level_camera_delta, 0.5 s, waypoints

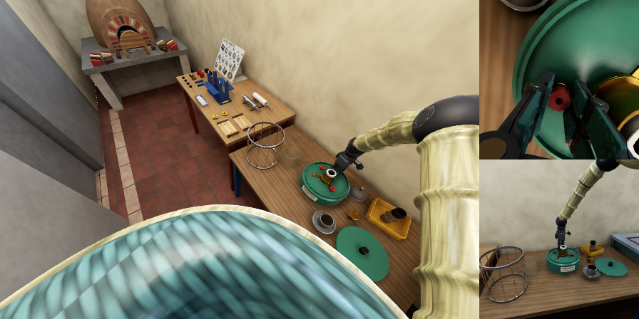R 577 805 525, 0 100 0, -91 0 -42, 24. Base. Camera 1621, 0 80 61, 100 0 0

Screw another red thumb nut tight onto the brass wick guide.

R507501501499364500509 B500500500
